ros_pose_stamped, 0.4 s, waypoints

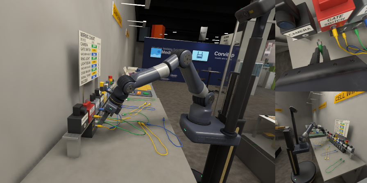R 678 285 144, 48 -1 -88, -1 -100 0, 12. Base. Camera 529 899 474, -2 -97 -26, -100 0 9
pose: {position: {x: 0.6785, y: 0.2853, z: 0.1441}, orientation: {x: 0.968, y: -0.006, z: 0.250, w: 0.002}}
gripper: {position: 0.0125}
base: {forward: 0.0000, left: 0.0000, turn_left: 0.000}

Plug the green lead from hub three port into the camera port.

pose: {position: {x: 0.6842, y: 0.2852, z: 0.1439}, orientation: {x: 0.968, y: -0.005, z: 0.251, w: 0.003}}
gripper: {position: 0.0005}
